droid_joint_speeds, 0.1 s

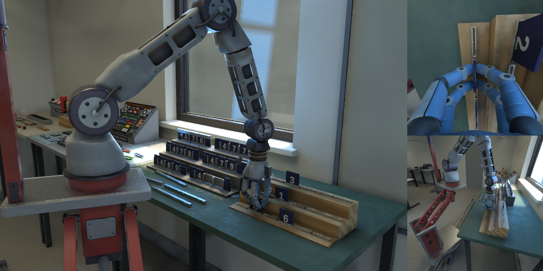R joints 87 48 114 0 19 -22, 246 -497 44, 0 0 -100, 43 -90 0, 1, tips 19 -10 147, 18 7 147, -18 8 147, -18 -10 147. Torso joints 522. Base. Camera -746 -1 516, 93 -29 -22, -30 -95 0

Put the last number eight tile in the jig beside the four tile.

[0.00, -0.07, 0.01, 0.00, 0.05, 0.00, 1.00, 0.000, 0.039, -0.020, 0.000, -0.061, -0.029, 0.000, -0.061, -0.039, 0.000, 0.061, -0.030, 0.000, 0.000, 0.000, 0.00]
